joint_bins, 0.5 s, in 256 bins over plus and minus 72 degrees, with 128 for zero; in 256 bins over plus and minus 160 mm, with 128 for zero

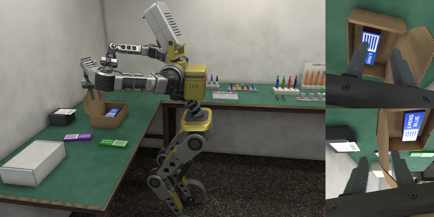R joints 99 44 -89 72 -56 77 -71, 550 -165 1008, 8 60 -79, -98 -10 -17, 36. L joints 104 42 -95 94 -71 84 -36, 468 147 965, 0 -23 -97, 100 4 -1, 36. Torso joints 336. Base. Camera -189 1341 1432, 21 -90 -38, -98 -22 -3

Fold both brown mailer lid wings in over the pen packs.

133 105 117 106 119 148 142 83 123 115 135 79 138 139 97 84 128 128 128 128
